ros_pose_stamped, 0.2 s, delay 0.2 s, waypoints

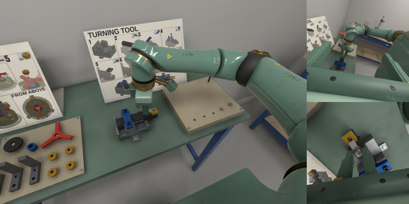R 438 -119 66, 0 0 -100, -93 37 0, 21. L 394 228 355, 5 -100 -7, -99 -5 12, 110. Base. Head -21 50. Camera 130 -28 482, 60 -23 -76, -36 -93 0
right_pose: {position: {x: 0.4381, y: -0.1187, z: 0.0661}, orientation: {x: -0.559, y: 0.829, z: 0.000, w: 0.001}}
right_gripper: {position: 0.0208}
left_pose: {position: {x: 0.3935, y: 0.2276, z: 0.3546}, orientation: {x: 0.558, y: -0.472, z: 0.465, w: 0.500}}
left_gripper: {position: 0.1100}
base: {forward: 0.0000, left: 0.0000, turn_left: 0.000}
head: {pan: -0.372, tilt: 0.870}

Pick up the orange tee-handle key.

right_pose: {position: {x: 0.4439, y: -0.1379, z: 0.1102}, orientation: {x: -0.599, y: 0.801, z: -0.002, w: 0.002}}
left_pose: {position: {x: 0.3933, y: 0.2274, z: 0.3551}, orientation: {x: 0.558, y: -0.472, z: 0.465, w: 0.500}}
